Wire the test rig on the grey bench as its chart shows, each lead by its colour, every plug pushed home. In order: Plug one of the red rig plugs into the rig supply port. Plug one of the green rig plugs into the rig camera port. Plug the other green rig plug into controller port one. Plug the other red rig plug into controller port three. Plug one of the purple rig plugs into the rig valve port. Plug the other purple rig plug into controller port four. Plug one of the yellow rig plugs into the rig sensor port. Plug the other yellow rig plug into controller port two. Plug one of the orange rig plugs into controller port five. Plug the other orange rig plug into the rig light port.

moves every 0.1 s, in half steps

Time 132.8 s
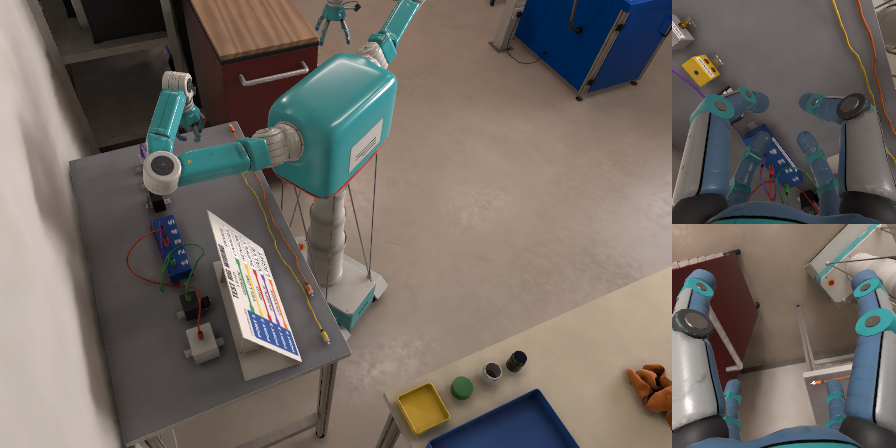C552 R515775698500600500444500417126t500427623i572500623m500572623r428500623e586736705 L404787563501599512577492563039t500526623i526500623m500474623r474500623e404753487

Le500502500
hold
hold
hold
B497500503
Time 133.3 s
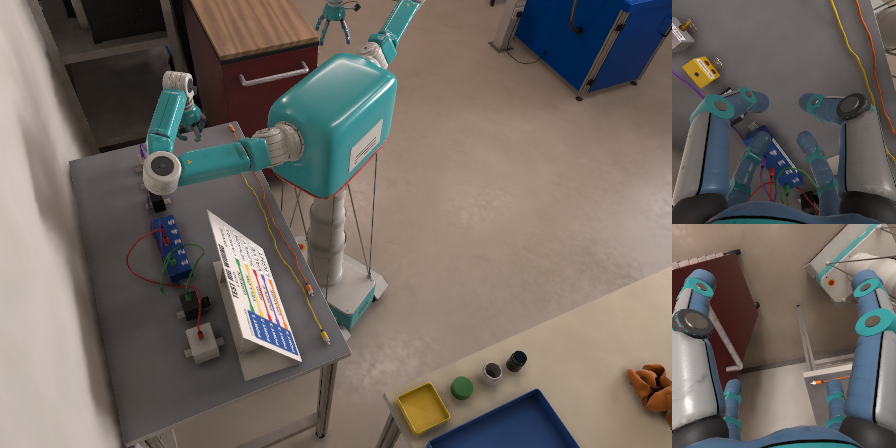C552 R515775698500600500444500417126t500427623i572500623m500572623r428500623e586736705 L404787563501599512577492563039t500526623i526500623m500474623r474500623e404753487

B490500511
B480500524
R507496495 L508496493 B469499538
B459500551
R502496497 L503496495 B450500561
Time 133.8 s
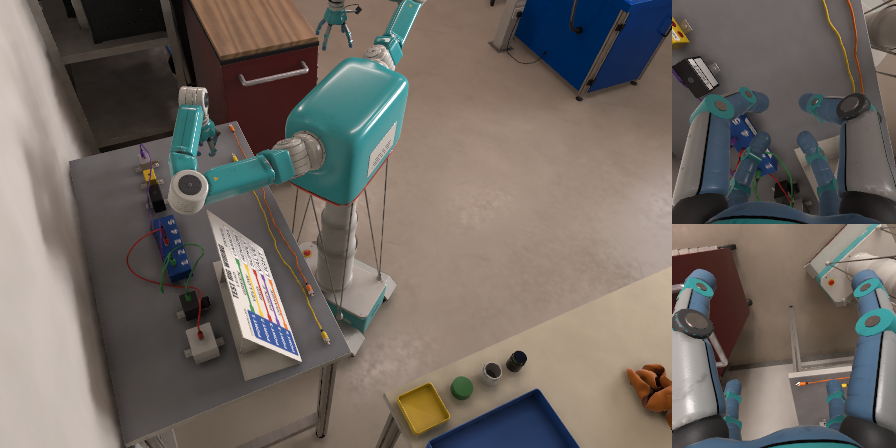C552 R518775690500600500453500412126t500427623i572500623m500572623r428500623e587736704 L420787544500599512571492570039t500526623i526500623m500474623r474500623e424753471

B443500574
B438499585
R503498500 L504496498 B435500593
R500498500 B433500599
B434500604
